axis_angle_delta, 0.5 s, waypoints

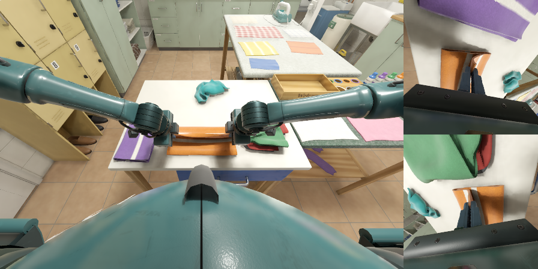R 461 -117 890, 45 7 -89, -89 0 -45, 4. L 456 113 890, 45 -9 -89, 89 0 45, 5. Base. Head 0 52. Camera 105 0 1335, 62 0 -78, 0 -100 0

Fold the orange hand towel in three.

right position: -2.2 -0.1 -2.5; rotation: 0.00 -1.00 0.00 13.8; gripper: 0.1
left position: -2.2 0.0 -2.4; rotation: 0.02 -1.00 -0.01 13.3; gripper: 0.0
base: 0.0 0.0 0.0
